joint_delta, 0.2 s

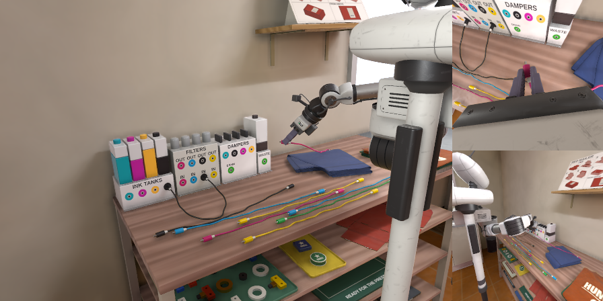R joints 88 108 -82 135 -89 45 27, 688 -33 195, 59 31 -75, 47 -88 1, 13. Torso joints 619. Base. Camera -196 701 532, 84 -45 -31, -49 -87 -6

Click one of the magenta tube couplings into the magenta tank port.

R403505482530361537712487 B500500500
